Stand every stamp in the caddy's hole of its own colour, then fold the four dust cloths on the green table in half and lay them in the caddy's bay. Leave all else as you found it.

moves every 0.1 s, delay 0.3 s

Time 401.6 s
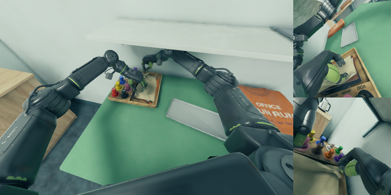C550 R495603398475596512414472543000t515544623i524551626m505549625r490541560l479541554e571566322 L485605354513599499401514509028t515475624i524432625m507432625r490459566l479461559e417565296 E488550

R510501497
R510502498500500500500
R510502498e506499498
R510503498
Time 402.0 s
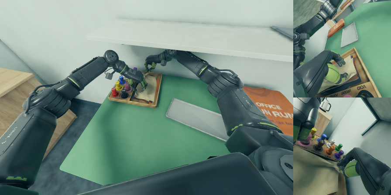C550 R500603398475596512414473542000t515543622i524551626m505549625r490541560l479541554e575566321 L485605354513599499401513509028t515475624i524432625m507432625r490459566l479461559e417565296 E488550

R509505498
R507509498t499501500
R504509499
R501511499i499498499
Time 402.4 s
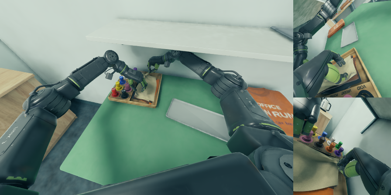C550 R505605398475596512414472543000t515543622i524551626m505549625r490541560l479541554e578567320 L485605354513599499401513509028t515475624i524432625m507432625r490459566l479461559e417565296 E488550

R498512499
R496510499
R494505500
R491501501
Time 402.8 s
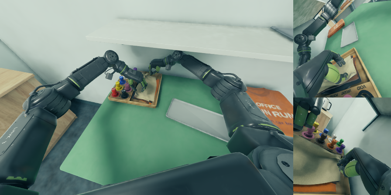C550 R506611398475596512414472542000t515543623i524551626m505549625r490541560l479541554e578570319 L485605354513599499401513509028t515475624i524432625m507432625r490459566l479461559e417565296 E488550

R489498501
R487497501
R486497501
R486497501t501513495i498491497m499491497r500500501l500499501
